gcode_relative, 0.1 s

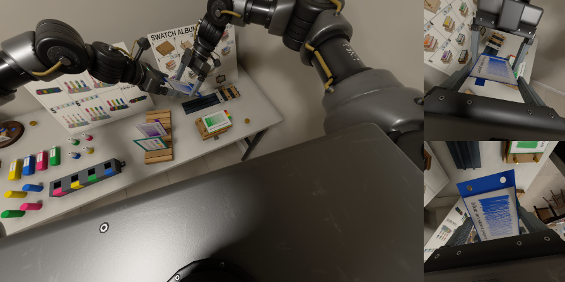R 568 -51 1003, -21 62 -76, -95 -33 0, 99. L 552 -4 1035, 22 -66 -71, -95 -32 0, 103. Base. Head -18 65. Camera 108 -19 1425, 41 -13 -90, -30 -95 0

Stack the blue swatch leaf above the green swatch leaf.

T1 G91 G1 X0.0 Y0.0 Z0.0 A0.0 B0.0 C0.0 S93.2
T2 G91 G1 X-0.6 Y0.2 Z-0.2 A0.0 B0.0 C0.0 S110.0
